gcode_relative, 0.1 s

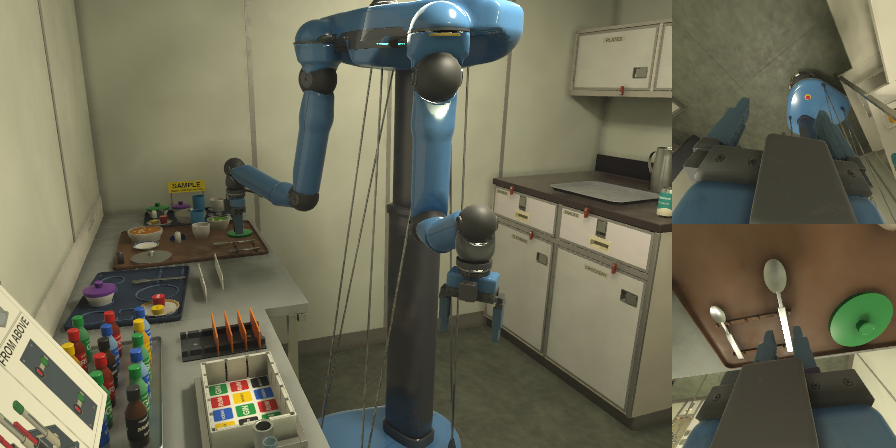R 158 -587 939, 0 0 -100, -40 -92 0, 26. L 246 453 960, 0 0 -100, 34 -94 0, 94. Base. Camera 1083 988 1445, -64 -72 -26, -75 67 -1

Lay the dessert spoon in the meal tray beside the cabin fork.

T1 G91 G1 X-0.4 Y-0.5 Z-0.2
